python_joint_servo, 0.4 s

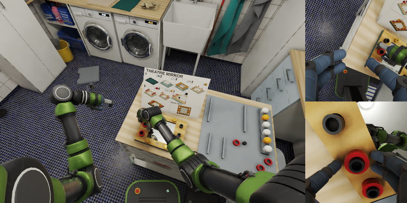R joints -29 12 69 18 -46 151, 516 52 44, -2 -1 -100, -65 -76 2, 47, tips 0 -33 145, 12 32 146, -12 32 147. L joints 21 5 115 59 -109 94, 510 250 286, 28 -19 -94, 5 -98 21, 32, tips 0 25 146, 12 -24 147, -12 -24 146. Torso joints 815. Base. Head 0 57. Camera 103 2 967, 54 0 -84, 0 -100 0
right.servo_j([-0.514, 0.217, 1.200, 0.312, -0.795, 2.640])
right.gripper.move(0.047)
right.move_thumb(0.000, -0.033, 0.145)
right.move_index(0.012, 0.032, 0.146)
right.move_middle(-0.012, 0.032, 0.147)
left.servo_j([0.371, 0.085, 2.001, 1.031, -1.903, 1.637])
left.gripper.move(0.032)
left.move_thumb(0.000, 0.025, 0.146)
left.move_index(0.012, -0.024, 0.147)
left.move_middle(-0.012, -0.024, 0.146)
torso.move(0.815)
base.move(0.000, 0.000, 0.000)
head.move(0.001, 1.000)

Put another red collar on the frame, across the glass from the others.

right.servo_j([-0.499, 0.174, 1.338, 0.300, -0.889, 2.665])
right.gripper.move(0.048)
right.move_index(0.012, 0.031, 0.146)
left.servo_j([0.371, 0.085, 2.002, 1.031, -1.903, 1.638])
